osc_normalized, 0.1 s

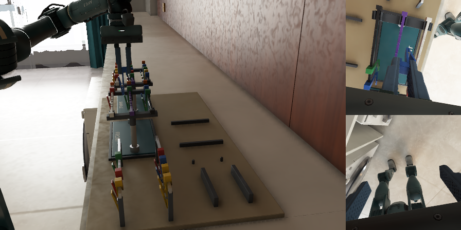R 395 -133 258, 0 0 -100, 0 -100 0, 110. L 224 492 246, 11 -11 -99, -72 -69 0, 14. Base. Camera 878 -189 481, -54 75 -37, 82 58 -2

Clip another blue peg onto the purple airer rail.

[0.000, 0.000, 0.000, 0.000, 0.000, 0.000, -1.00, -0.047, 0.066, -0.061, 0.040, 0.045, 0.001, 1.00, 0.000, 0.000, 0.000]
